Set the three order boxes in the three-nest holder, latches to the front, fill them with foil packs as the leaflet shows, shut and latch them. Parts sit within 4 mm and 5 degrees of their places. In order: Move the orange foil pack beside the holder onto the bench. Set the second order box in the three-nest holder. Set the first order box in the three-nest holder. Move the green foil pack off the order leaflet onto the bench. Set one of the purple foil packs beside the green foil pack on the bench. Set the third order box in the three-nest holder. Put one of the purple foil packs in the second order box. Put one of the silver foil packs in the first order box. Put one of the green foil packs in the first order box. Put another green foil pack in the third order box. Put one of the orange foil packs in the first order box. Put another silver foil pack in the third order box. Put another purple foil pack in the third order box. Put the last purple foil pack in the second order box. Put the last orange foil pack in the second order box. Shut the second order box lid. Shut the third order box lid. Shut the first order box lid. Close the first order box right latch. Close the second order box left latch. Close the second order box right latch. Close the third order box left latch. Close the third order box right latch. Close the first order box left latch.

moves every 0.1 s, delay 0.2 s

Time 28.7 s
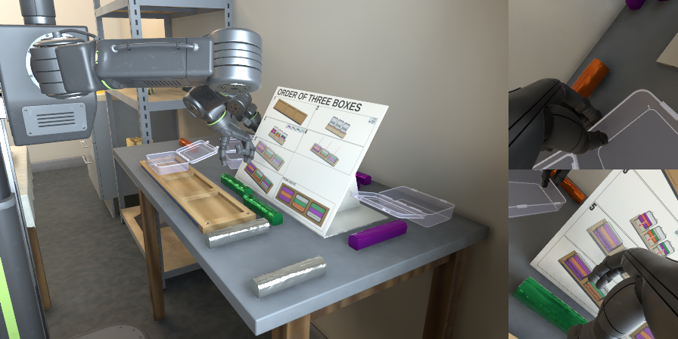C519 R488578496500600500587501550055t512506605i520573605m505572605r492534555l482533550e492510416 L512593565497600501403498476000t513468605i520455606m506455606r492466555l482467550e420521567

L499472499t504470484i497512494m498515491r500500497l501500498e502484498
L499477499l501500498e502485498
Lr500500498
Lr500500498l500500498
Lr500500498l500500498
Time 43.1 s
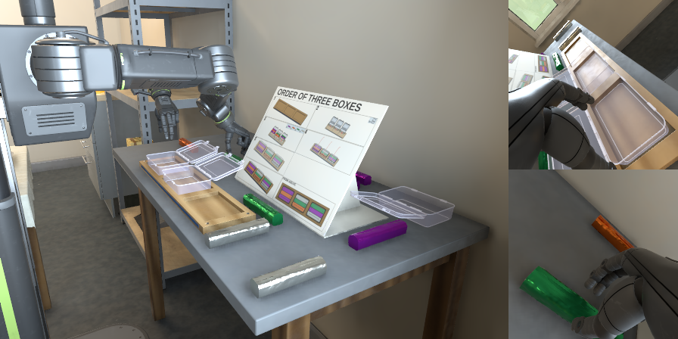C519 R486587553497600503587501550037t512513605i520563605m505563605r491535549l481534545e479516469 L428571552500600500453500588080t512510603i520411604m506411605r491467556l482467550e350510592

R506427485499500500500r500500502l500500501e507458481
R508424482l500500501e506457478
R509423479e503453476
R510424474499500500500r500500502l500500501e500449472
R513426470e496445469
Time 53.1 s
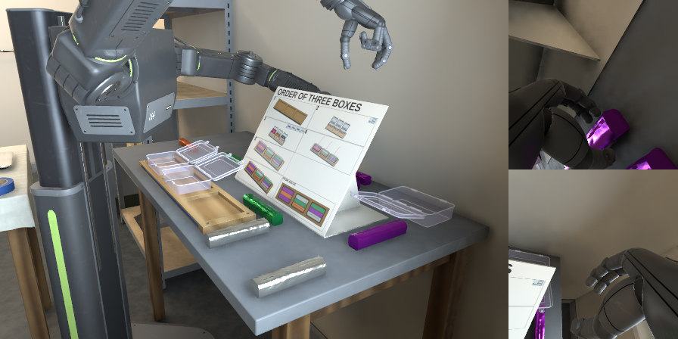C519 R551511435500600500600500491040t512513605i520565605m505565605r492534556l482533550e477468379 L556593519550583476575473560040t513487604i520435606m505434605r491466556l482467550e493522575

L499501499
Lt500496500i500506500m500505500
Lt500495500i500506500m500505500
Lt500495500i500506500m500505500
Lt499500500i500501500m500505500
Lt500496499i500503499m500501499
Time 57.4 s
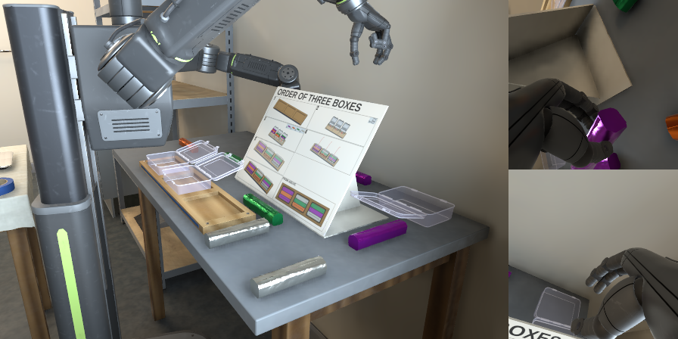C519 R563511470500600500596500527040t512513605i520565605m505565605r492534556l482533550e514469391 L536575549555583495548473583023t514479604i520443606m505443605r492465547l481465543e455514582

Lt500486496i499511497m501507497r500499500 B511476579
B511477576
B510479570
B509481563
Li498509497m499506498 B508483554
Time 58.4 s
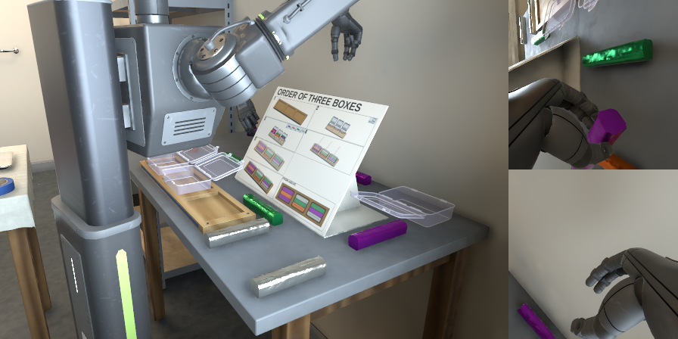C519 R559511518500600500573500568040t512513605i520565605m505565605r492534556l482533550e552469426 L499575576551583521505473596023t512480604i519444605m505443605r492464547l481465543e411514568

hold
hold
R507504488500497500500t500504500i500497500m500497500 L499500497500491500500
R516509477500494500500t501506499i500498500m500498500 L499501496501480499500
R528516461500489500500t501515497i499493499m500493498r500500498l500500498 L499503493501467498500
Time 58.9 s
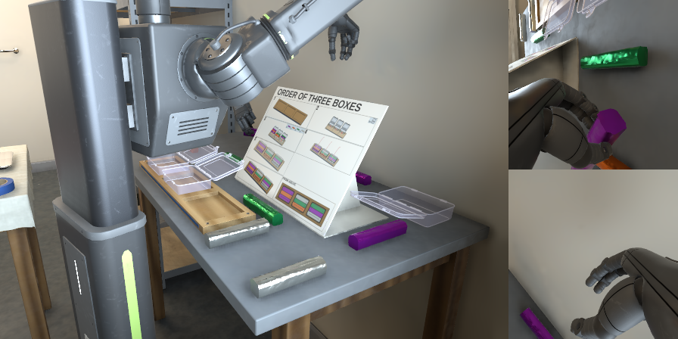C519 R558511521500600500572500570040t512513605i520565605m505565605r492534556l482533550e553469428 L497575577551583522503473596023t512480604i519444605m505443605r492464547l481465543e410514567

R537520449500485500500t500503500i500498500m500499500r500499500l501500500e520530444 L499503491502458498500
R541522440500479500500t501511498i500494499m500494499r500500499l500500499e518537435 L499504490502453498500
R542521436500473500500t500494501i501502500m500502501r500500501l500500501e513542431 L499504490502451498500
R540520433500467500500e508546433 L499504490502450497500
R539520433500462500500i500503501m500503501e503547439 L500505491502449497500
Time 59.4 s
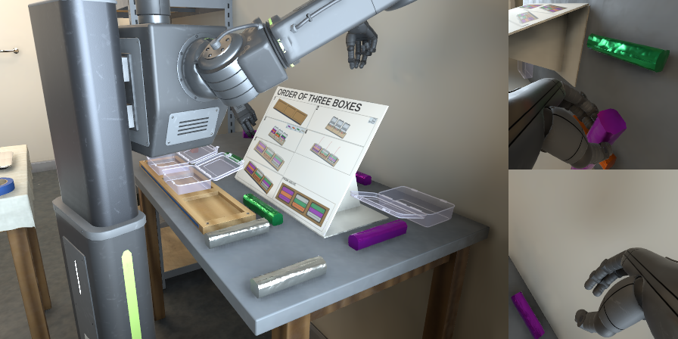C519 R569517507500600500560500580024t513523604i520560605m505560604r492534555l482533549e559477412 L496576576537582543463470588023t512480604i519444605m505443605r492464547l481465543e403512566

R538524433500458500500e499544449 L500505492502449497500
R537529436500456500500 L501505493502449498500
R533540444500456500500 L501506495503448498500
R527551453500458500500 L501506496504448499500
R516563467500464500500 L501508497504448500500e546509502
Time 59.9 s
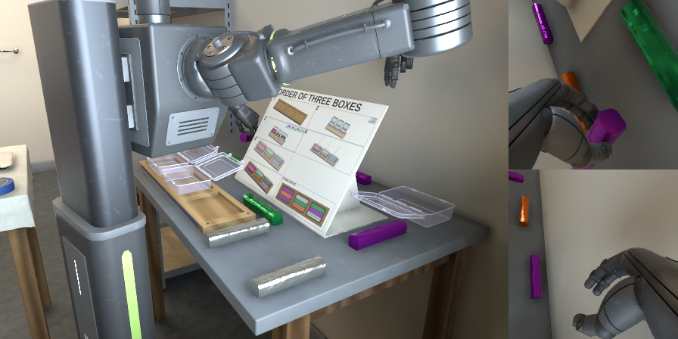C519 R585526480500600500513500599032t513518604i520562606m505562605r492534556l482533550e561495388 L495579574501580560415469543023t512480604i519444605m505443605r492464547l481465543e406511567

R505571480500470500500 L500509497503448501500e552500501
R494575492500477500500 L500509497503449501500e558489497
R485575500500481499500 L499509498503450502500e558482494
R478573507500485499500 L499508499503458502500e554479491
R474568510500488499500 L498506500502467502500e545482490
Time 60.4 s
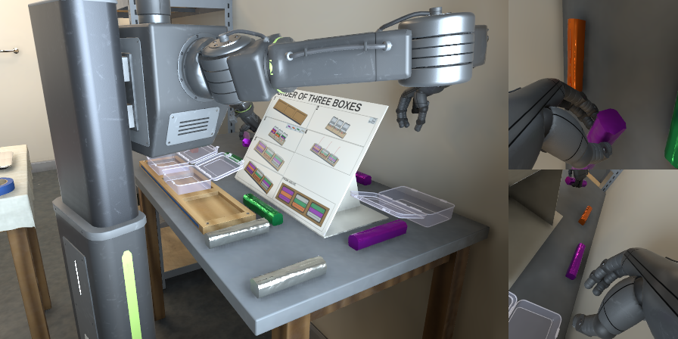C519 R591551468499600500465500594032t513518604i520561606m505562605r492534556l482533550e562505385 L494582572462578549408469477023t512480604i519444605m505443605r492464547l481465543e422513568

R475556510500491500500 L498503500502479501500e530486492
R480542508500493500500
R487525505
hold
hold
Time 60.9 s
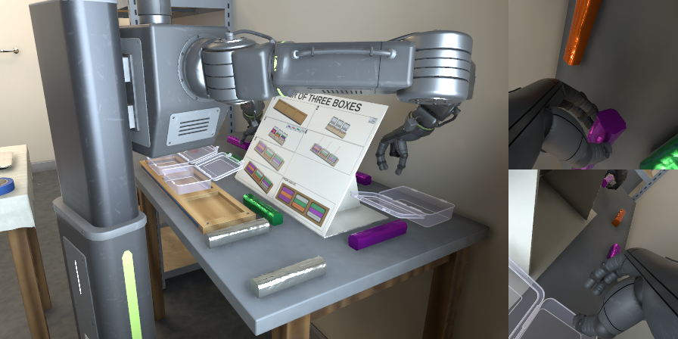C519 R583577471500600500450500587032t513518604i520561606m505562605r492534556l482533550e564512389 L493585571443577530426469440023t512480604i519444605m505443605r492464547l481465543e438506565

R498500500
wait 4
R498498501 L498500501
L497500501
R498499502
R498499501
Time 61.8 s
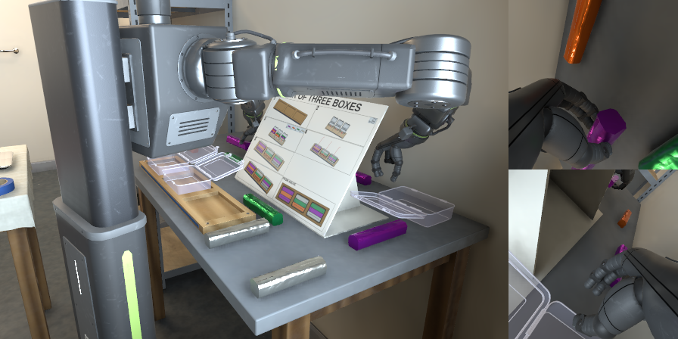C519 R582580471500600500449500586032t513518604i520561606m505562605r492534556l482533550e564513390 L493585571443576530427469439023t512480604i519444605m505443605r492464547l481465543e438506565

Lt503485497
L499499500
hold
R499507499t500505500i500494500m500495500 L499502500
R499522498 L499510499e507498498
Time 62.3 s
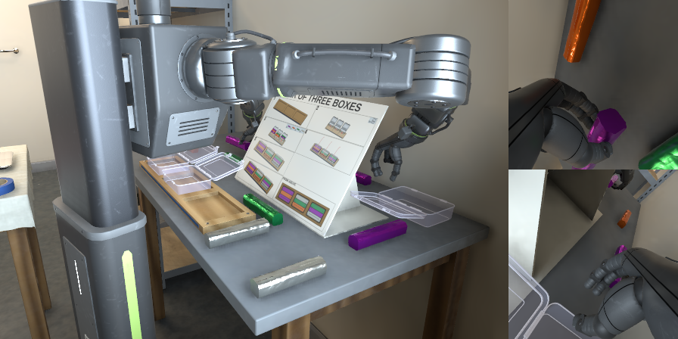C519 R581580472500600500449500586032t513518604i520561606m505562605r492534556l482533550e564513391 L493585571443576530427469439023t513480605i519444605m505443605r492464547l481465543e438506565

R499535497i500494500m500495500 L499516499t501485496e511501497
R500539497t500504500i500494500m500495500 L499518499501500500500e511501497
R500532498i500494500m500495500 L500516499
R499519499t500503500i500494500m500495500 L499514499
Rt500504500i500494500m500495500 L499511499
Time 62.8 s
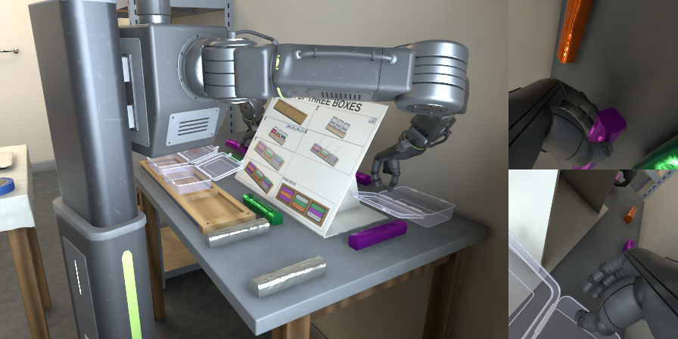C519 R582588471499600500449500586020t513523604i520554606m505556605r492534556l482533550e565515392 L493589571443576530427469439023t513479605i519443605m505443605r492464547l481465543e440506564

Ri500494500m500495500 L498506500500500499500
Rt500504500i500493500m500495500 L499502500
Rt499504500m500494500
Rt499504500m500494500 Lt500485496i500510498
Rt500504500
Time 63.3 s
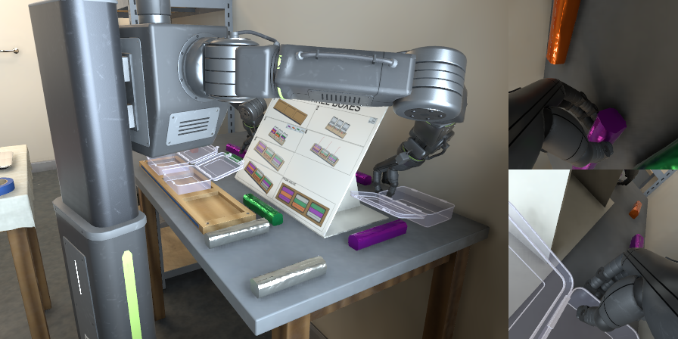C519 R582593471500600500449500586006t513528604i520545606m505548606r492534556l482533550e565517394 L493593571443576530427470439023t513479605i519443605m505443605r492464547l481465543e442508564

R499496500498500501500t501504499i499496499m500498499
R499491501492500502500t502515494i497490496m499494495r500500498l500500499
R500482501489500503500t503525487i495485493m499489492l500500498e505487515
R500472501490500502500t504529485i495485492m499488492r500500497l501500498
R502465497493500501500t504529485i495486493l501501498
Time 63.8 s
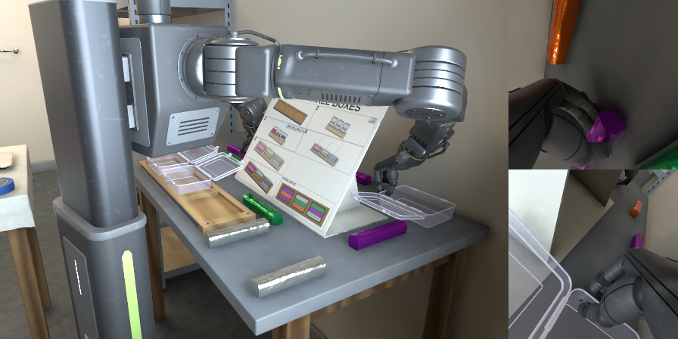C519 R582593471499600497449502586000t513531604i520542605m505542605r492534555l482533550e565517394 L493593571443577530427470439023t512479605i520444606m505443605r492464547l481465543e442508564

R505463489r500500498l501501498
R509465480m499489494r500500498l500500498
R513468474r500500498l500500498
R516470470
R517471469r500500498l500500498
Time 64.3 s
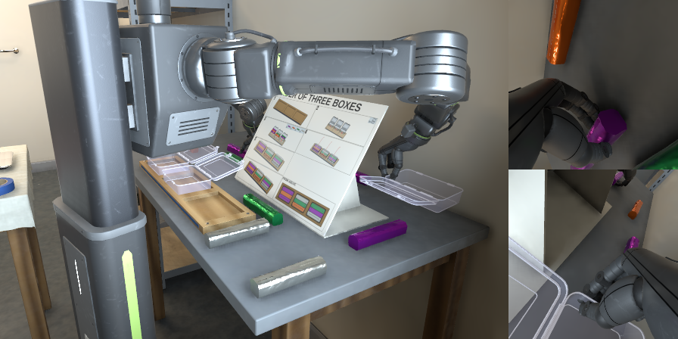C519 R583581468497599488449509585000t512531604i520540605m505541604r492534552l483534546e565511394 L493593571443577530427470439023t512479605i520444606m505443605r492464547l481465543e441508564

R516471469 Lt503485496i498509497
R515470471
R514468473r500501498l500501499e494492488
R513464476
R511462478
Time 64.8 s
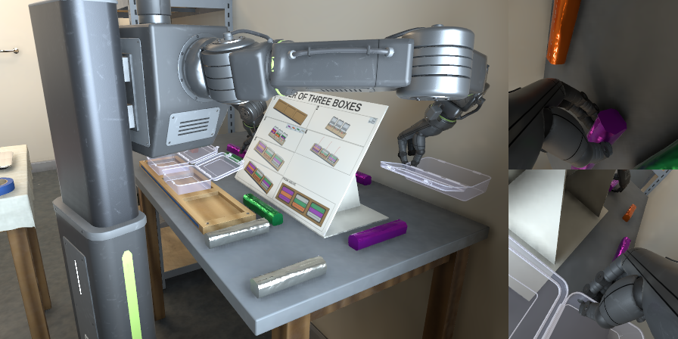C519 R590569457497599488449509585000t512532604i520540605m505542604r492534549l482533544e562510385 L493593571443577530427470439023t513479605i520444606m505443605r492464547l481465543e441508564

R510461480e496486495
R507460484e496477498
R503458491r499501499l500501499e496468502
R497457500e496465505
R492457508e496464508
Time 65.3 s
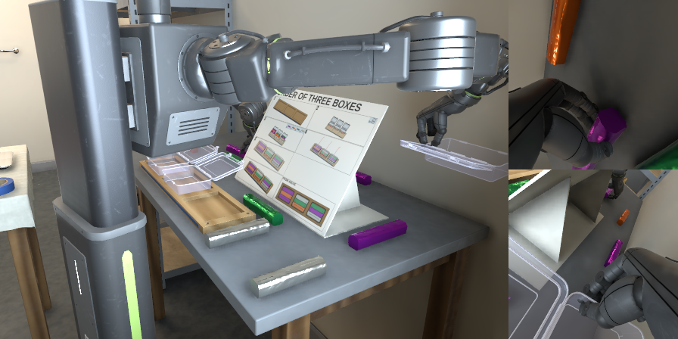C519 R595555448497599488449508585000t512532604i520540605m505542604r492535548l482534543e560505381 L493593571443577530427470439023t513479605i520443606m505443605r492464547l481465543e442508564

R488459514e496466510
R486460516500501500500e497470511
R484462518500504500500e495475507
R481466520501509500500e496488501
R478471522501515499500e497498495
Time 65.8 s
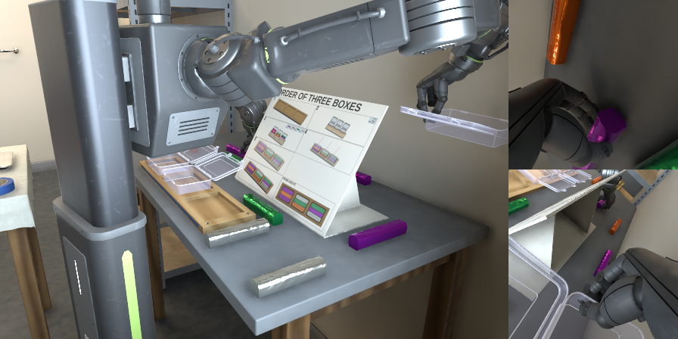C519 R593539450497599488449509585000t512532604i520540605m505542604r491535547l481535542e558492383 L493593571443577530427470439023t513479605i520443606m505443605r492464547l481465543e442508564

R477476522502519499500e498505492
R477478522502521499500t505529484m499489494r500501500e498507491 Lt501486496i499510497
R477479522503521499500e498505493
R477479523503522498500e498503495
R476479523503522498500e499502497
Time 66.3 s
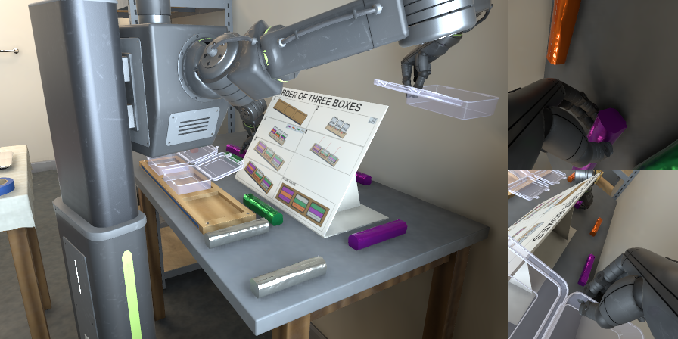C519 R585527459496599490466508594000t512532604i520540605m505542604r491536547l481535542e556490381 L493593571443577530427470439023t513479605i520443606m505443605r492464547l481465543e442508564

R476479523503522498500e500500500
R476479522503522499500
R477480522503522499500
R477481523502522499500e500488508
R478483525502521498500e501486512
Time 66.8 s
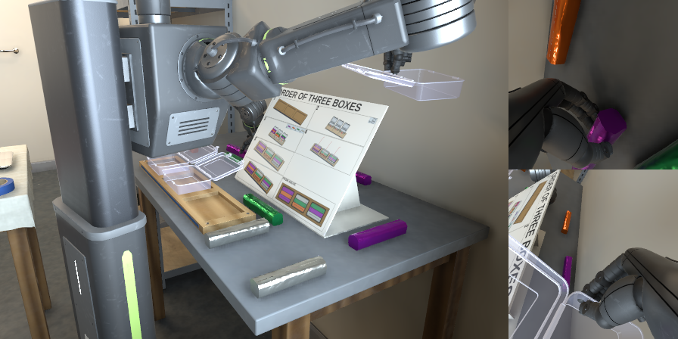C519 R577519468496600495496505600000t513532604i520540605m506542604r491536547l481535542e556491380 L493593571443577530427470439023t513480604i520444605m505443605r492464547l481465543e442508564

R479486527502521498500
R481489528502521498500
R482491529502522498500
R483493528502522498500
R484493527501520498500e499477526
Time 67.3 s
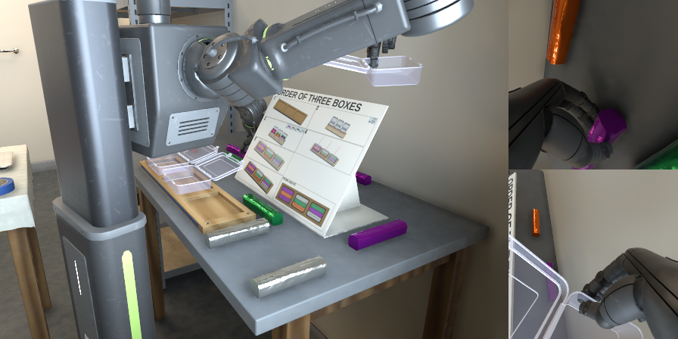C519 R569513478498600498525503597000t513532604i520540605m506542605r491536547l481535542e556485384 L493593571443577530427470439023t513480604i520444605m505443605r492464547l481465543e442508564

R487494522501517498500e500483524
R491496514
hold
hold
hold
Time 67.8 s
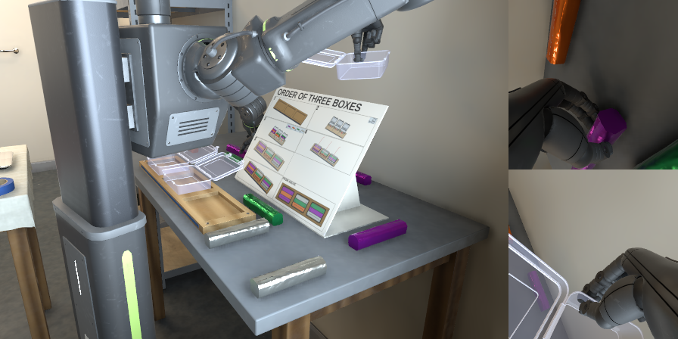C519 R563511488500600499549501587000t513532604i520540605m506542605r491536547l481535542e555477393 L493593571443577530427470439023t513480604i520444605m505443605r492464547l481465543e442508564

hold
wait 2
L499500500t500492498i499505499m500503499
Lt500499500i500501500m500501500
Lt500501500i500499500m500499500
Lt500501500i500498500m500498500
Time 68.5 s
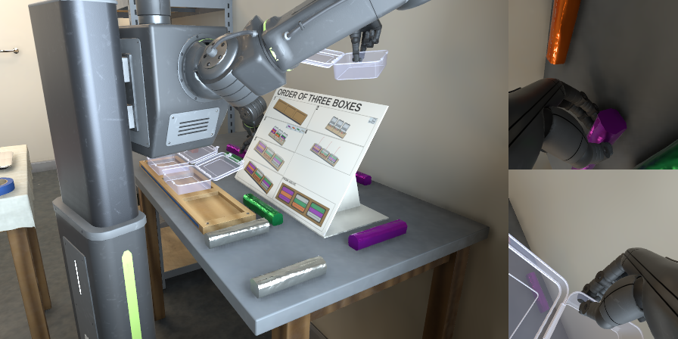C519 R563511489500600500550500586000t513532604i520540605m506542605r491536547l481535542e555477393 L493593571443577530427470439024t513480604i520444606m505443605r492464547l481465543e441508564

L499497499t500501500i500498500m500497500
L499494499t500502500i500497500m500497500
L499486499t500504500i500495500m500496500r500500501l500500501
L499480500r500501503l501502504e501483498
L499477500t500501500m500497500r500503504l500501503e501476497
L499479500r500502505l501502504e503477496
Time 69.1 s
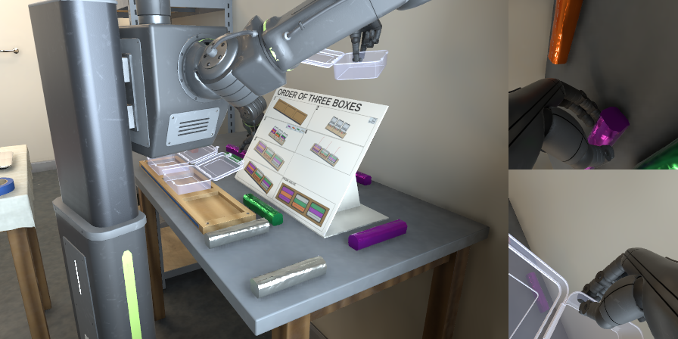C519 R563511489500600500550500586000t513532604i520540605m506542605r491536547l481535542e555477393 L493592571443577530427470439032t513484605i520439606m505439605r492464547l481465543e441508564

L499485500r500500503l500500503e500486498
L499491500r500500503
Rt506529484i494485492m498489494 Ll500500501
Lr500500502l500500501
Ll501501502
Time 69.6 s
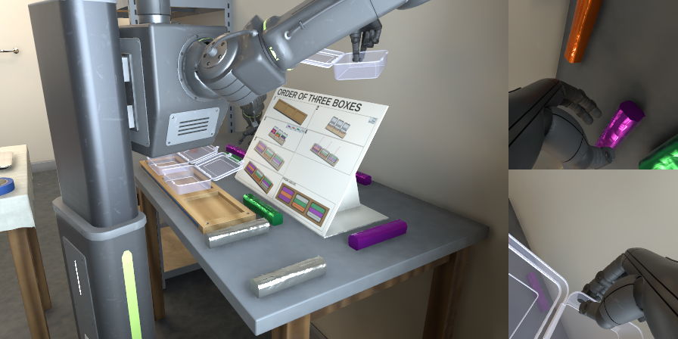C519 R563511489500600500550500586000t513532604i520540605m506542605r491536547l481535542e555476393 L493585571443577530427470439036t513485605i520436606m505436605r492466553l482466548e441500563

hold
L501499498497500496500t500505500i500495500m500495500
L503498497491501490500t500511500i500489500m500490500
L507497496482503481500t500516500i500485500m500485500
L511496495474504472500t500517500i500483499m500483500e443516513
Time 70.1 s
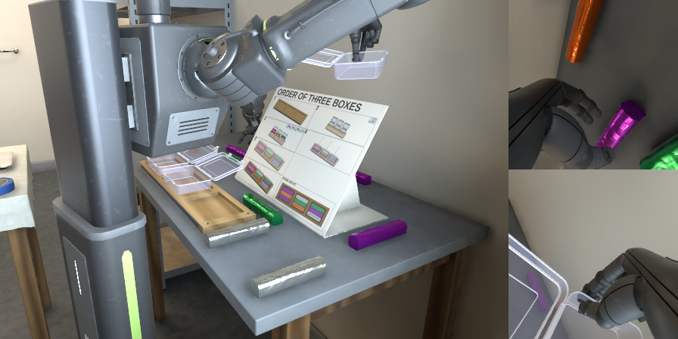C519 R563511489500600500550500586000t513532604i521540605m506542605r491536547l481535542e555476393 L493584571444577530427470439038t512486605i520435606m505435605r492466555l483467550e440500563

L514496494468505465500t500516498i500485498m500484499
L515495494464506461500m500490499
L516494493461506459500m500495500
L516493492459506460500
L517491492458505460500e463540497
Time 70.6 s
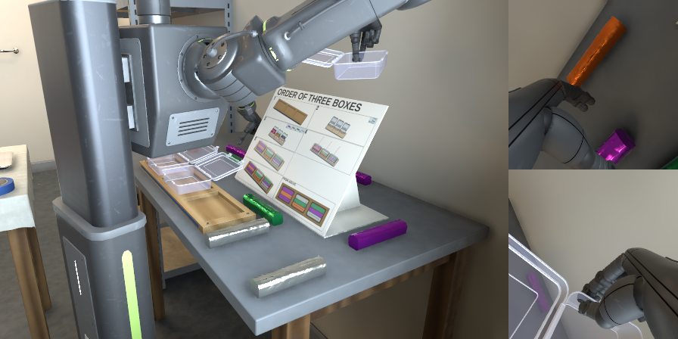C519 R563511489500600500550500586000t513532604i521540605m506542605r491536547l481535542e555477393 L499584568475597502415479452080t512509604i520412604m505412605r492466555l483467550e421506567

L518490493458504461500e472555494
L519492495457503462500e482571489
L521495495456503464500e498585483
L529498489460503468500e514588477
Ri494486493 L542503479468502474500e532583472
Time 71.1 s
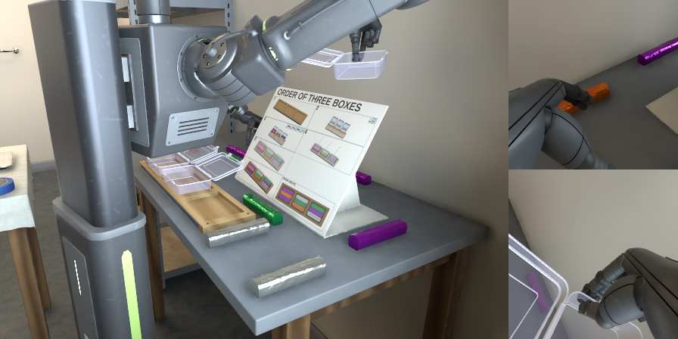C519 R563511489500600500550500586000t513532604i521540605m506542605r491536547l481535542e555477393 L508582562521583448406502466080t512510603i520411604m505410605r492466555l483467550e406523566

L554505468479501483500e544565474
L562506459490500492500
L565503453499499499500
L566499450505498503500
L565496449508498505500
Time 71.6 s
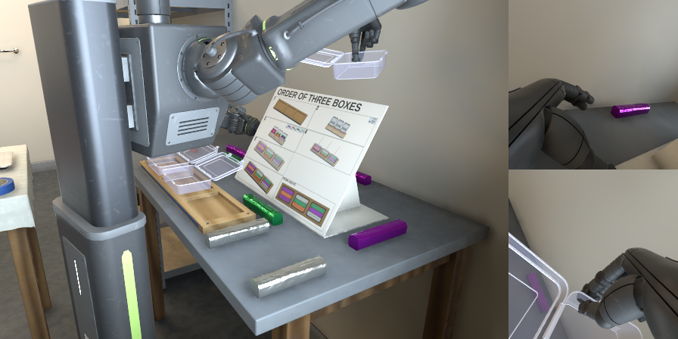C519 R563511489500600500550500586000t513532604i521540605m506542605r491536547l481535542e555476393 L525581553538546420408518466080t512511603i520411604m505410605r492466555l483467550e418551558

L563494449510498506500e560474499
L556494455510498506500
L545495463510498505500
L530496475
L516497486505499502500
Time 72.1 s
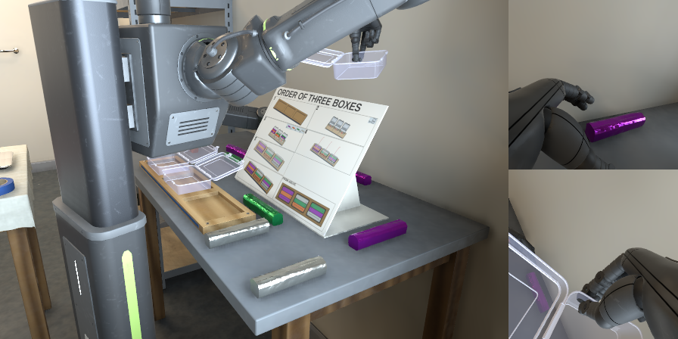C519 R563511489500600500550500586000t513532604i521540605m506542605r491536547l481535542e555476393 L551581534537555425407515466080t512511603i520411604m505410605r492466555l483467550e440547556

L506498494
hold
hold
hold
hold
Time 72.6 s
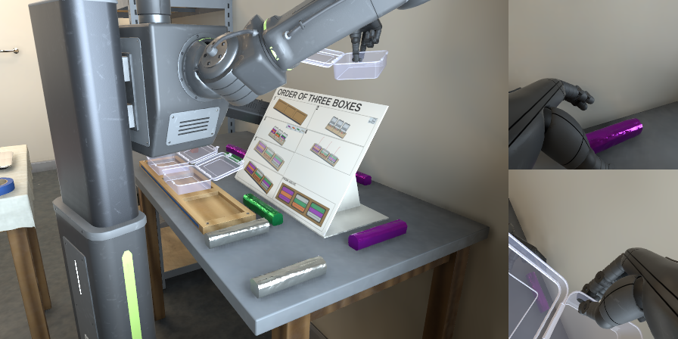C519 R563511489500600500550500586000t513532604i521540605m506542605r491536547l481535542e555476393 L558580528536561429407514465080t512511603i520411604m505410605r492466555l483467550e449541556

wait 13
Rt506530484i494486493
hold
hold
hold
hold
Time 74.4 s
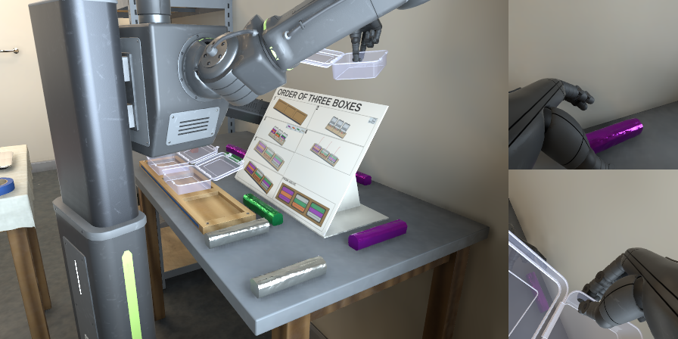C519 R563511489500600500550500586000t514532604i520541605m506542605r491536547l481535542e555476393 L559580528536561429407514465080t512511603i520411604m505410605r492466555l483467550e449540556

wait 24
Rt505530483i495486493m498490495
hold
Rm499491496
Rm502494498
hold
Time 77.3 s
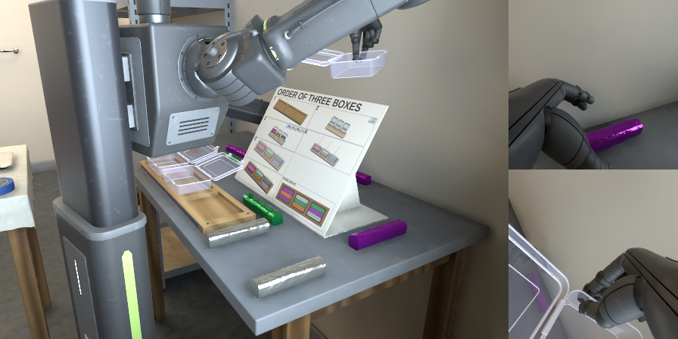C519 R563511489500600500550500586000t513532604i520541605m503542605r491536547l481535542e555476393 L559580528536561429407514465080t512511603i520411604m505410605r492466555l483467550e449540556

Rt505529484m500491495
Rm499489493
hold
Rm500490495
hold
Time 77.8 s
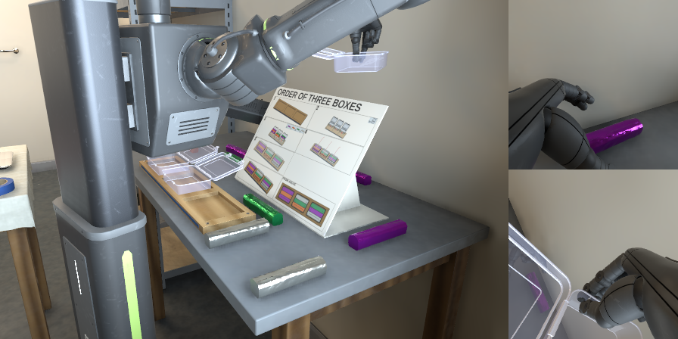C519 R563511489500600500550500586000t513533604i521541605m504543606r491536547l481535542e555476393 L559580528536561429407514465080t512511603i520411604m505410605r492466555l483467550e449540556

hold
Rm498488493
hold
hold
hold
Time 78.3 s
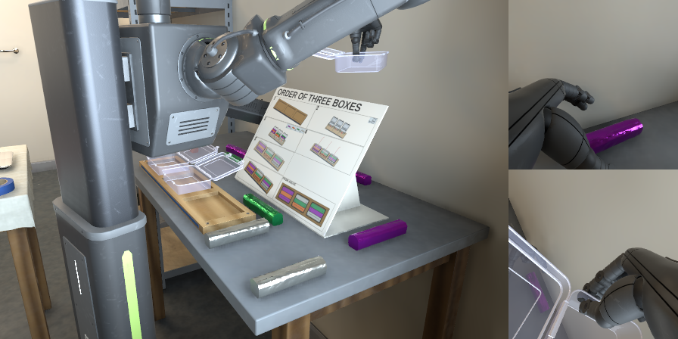C519 R563511489500600500550500586000t513533604i521541605m506543606r491536547l481535542e555476393 L559580528536561429407514465080t512511603i520411604m505410605r492466555l483467550e449540556

L502511499
L505522499
L505529498
L504528499
L501524499500500500500
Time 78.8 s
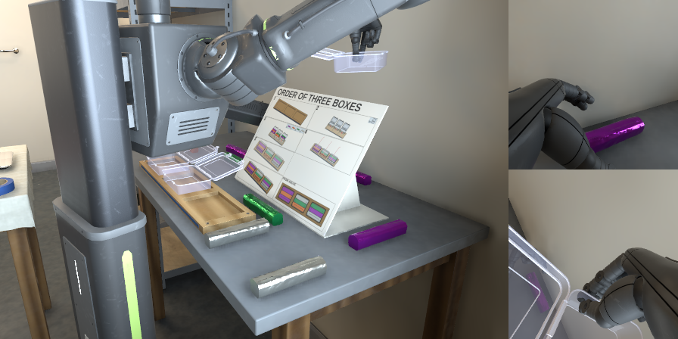C519 R563511489500600500550500586000t513533604i521541605m507543605r491536547l481535542e555476393 L559583528535561429407514466080t512511603i520411604m505410605r492466555l483467550e450543554

L500520500
Rm497487492 L499514499
hold
Rm498488493
Rm499490494
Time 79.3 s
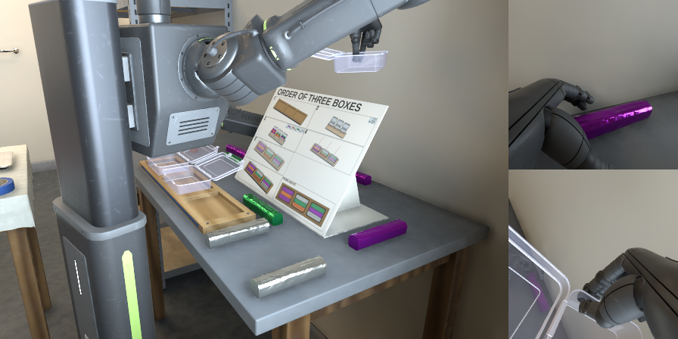C519 R563511489500600500550500586000t513533604i521541605m506543605r491536547l481535542e555476393 L561593527535561429407514466080t512511603i520411604m505410605r492466555l483467550e451551549

hold
Rm501492496
hold
hold
Rm499488494
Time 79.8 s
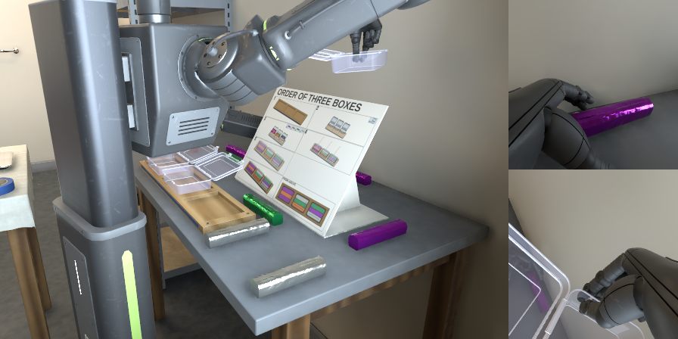C519 R563511489500600500550500586000t513533604i521541605m504543605r491536547l481535542e555476393 L561594527535561429407514466080t512511603i520411604m505410605r492466555l483467550e452552548

hold
hold
hold
Rm500490494
hold
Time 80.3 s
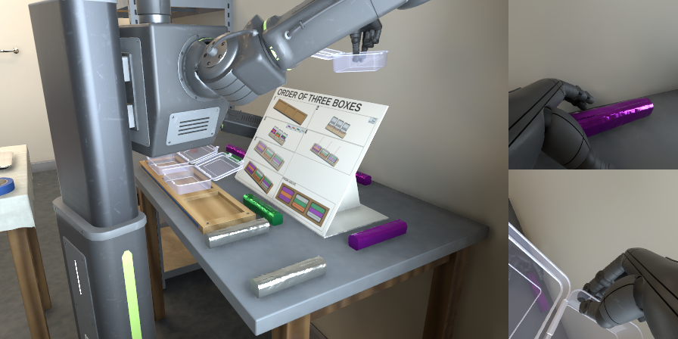C519 R563511489500600500550500586000t513533604i521541605m504543606r491536547l481535542e555476393 L561594527535561429407514466080t512511603i520411604m505410605r492466555l483467550e452552548

hold
hold
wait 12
Rt505528485i494485492
hold
hold
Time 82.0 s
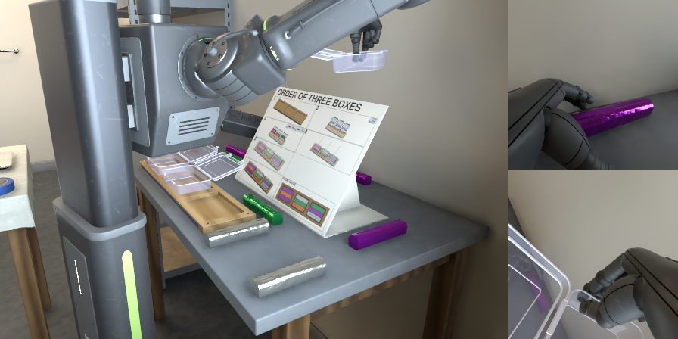C519 R563511489500600500550500586000t513533604i521541605m504543605r491536547l481535542e555476393 L561594527535561429407514466080t512511603i520411604m505410605r492466555l483467550e452552548

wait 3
L499500500t500490502i500508501m500504500
Li500509501m500505500
L499501500t500491501i500508501m500505500
L500500500t500495500i500500501m500505500
L501500501t500496500i500499500m500505500
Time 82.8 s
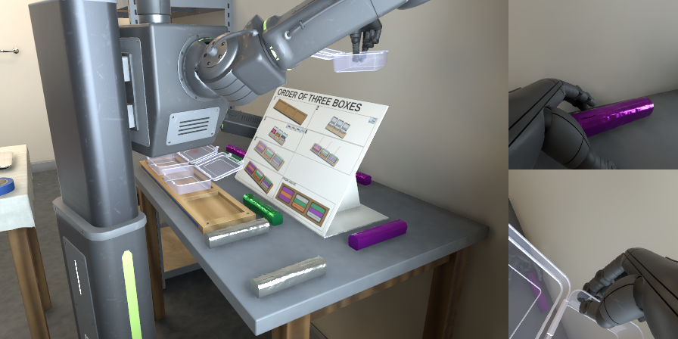C519 R563511489500600500550500586000t513533604i521541605m504543605r491536547l481535542e555476393 L561594527535561429407514466075t512504604i520418605m505414605r492466555l483467550e452552548

Lt500495500i500499500m500505500
L501499500t500494500i500499500m500505500
L501499500t500495500m500505500
L501499501t500495500m500505500
L501499501t500496500i500499500m500505500
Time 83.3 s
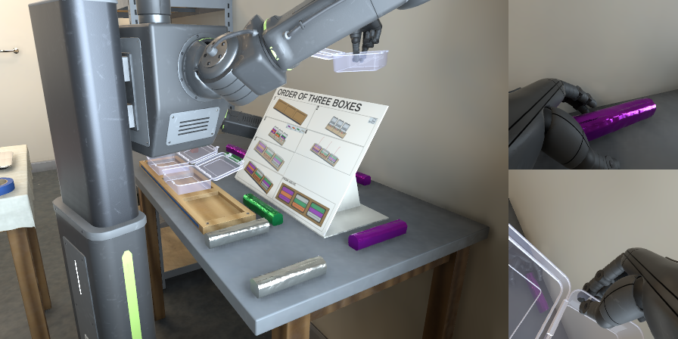C519 R563511489500600500550500586000t513533604i521541605m504543605r491536547l481535542e555476393 L561594528535561429407514466063t513495605i520418605m505421605r492466555l483467550e452552547

L501499501t500496500m500505500
L501499501t500496500m500505500
Rt504528485i494484492 L501498501t500496500m500505500
L501499500m500505500
L501499500t500497500m500505500
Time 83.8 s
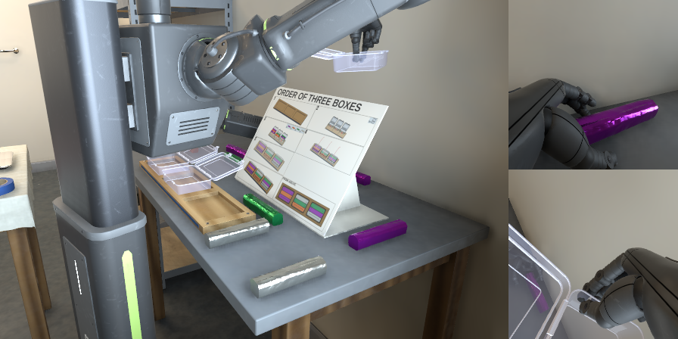C519 R563511489500600500550500586000t513533604i521541605m504543605r491536547l481535542e555476393 L562594528535561429407514466054t513489605i520416606m505429605r492466555l483467550e453552547

L501499500t500497500m500505500
L501499501t500497500m500505500
L501499501t500497500m500505500
L501499501t500497500m500505500
L501499500t500497500m500505500
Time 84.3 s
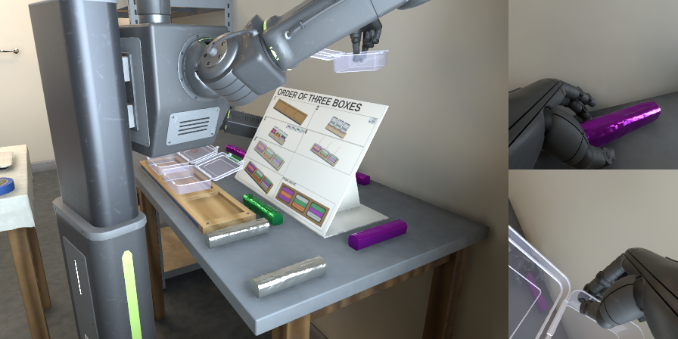C519 R563511489500600500550500586000t512533604i520541605m504543605r491536547l481535542e555476393 L563594528535561429407514466046t513485605i520416606m505436605r492466555l483467550e454552546

Lt500497500m500505500
L500499500t500497500m500506500
Lt500497500m500506500
Lt500498499i500501500m500502499
Lt501492498i499504501m500503498r500500499l500500498
